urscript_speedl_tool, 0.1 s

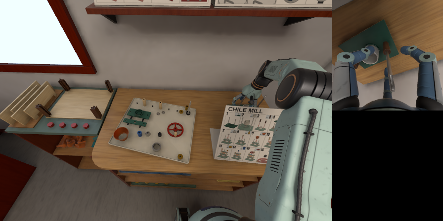R 460 595 543, -6 99 9, -57 -11 81, 67, tips 0 -42 146, 36 21 146, -36 21 147. Base. Camera 701, 0 77 63, 100 0 0

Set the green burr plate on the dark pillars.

speedl(in_tool([0.017, 0.028, -0.180, 0.00, 0.00, 0.00]), a=5)
rq_move(133)
set_thumb([0.000, 0.000, 0.000])
set_index([0.000, 0.000, 0.000])
set_middle([0.000, 0.000, 0.000])
set_base([0.000, 0.000, 0.00])
